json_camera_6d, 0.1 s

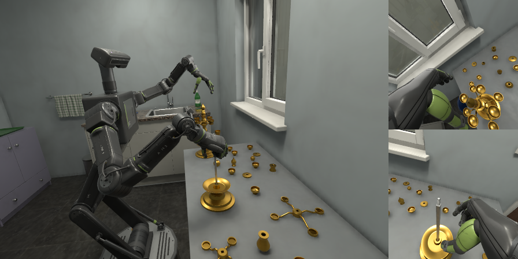R 86 103 776, 9 72 68, 100 -9 -4, 42, tips 15 7 125, 15 86 125, 6 43 74, -10 40 66, -22 39 60. L 60 -250 1269, -1 97 25, -100 1 -8, 96, tips 15 12 123, 21 -106 124, 4 -106 125, -13 -107 122, -28 -104 102. Base. Camera 572, -8 -96 -28
{"right": {"position": [0.086, 0.103, 0.776], "rotation": [-0.029, -0.684, 0.729, 0.995, -0.087, -0.042], "gripper": 0.042, "thumb": [0.015, 0.007, 0.125], "index": [0.015, 0.086, 0.125], "middle": [0.006, 0.043, 0.074], "ring": [-0.010, 0.040, 0.066], "little": [-0.022, 0.039, 0.060]}, "left": {"position": [0.060, -0.250, 1.269], "rotation": [0.084, 0.249, -0.965, -0.996, 0.009, -0.085], "gripper": 0.096, "thumb": [0.015, 0.012, 0.123], "index": [0.021, -0.106, 0.124], "middle": [0.004, -0.106, 0.125], "ring": [-0.013, -0.107, 0.122], "little": [-0.028, -0.104, 0.102]}, "base": [0.000, 0.000, 0.000]}

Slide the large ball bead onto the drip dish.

{"right": {"position": [0.084, 0.051, 0.785], "rotation": [-0.031, -0.685, 0.728, 0.995, -0.087, -0.040], "gripper": 0.042, "thumb": [0.015, 0.007, 0.124], "index": [0.015, 0.086, 0.125], "middle": [0.006, 0.043, 0.074], "ring": [-0.010, 0.041, 0.066], "little": [-0.021, 0.039, 0.060]}, "left": {"position": [0.060, -0.250, 1.269], "rotation": [0.084, 0.250, -0.965, -0.996, 0.009, -0.085], "gripper": 0.096, "thumb": [0.015, 0.012, 0.123], "index": [0.021, -0.106, 0.124], "middle": [0.004, -0.106, 0.125], "ring": [-0.013, -0.107, 0.122], "little": [-0.028, -0.104, 0.102]}, "base": [0.000, 0.000, 0.000]}
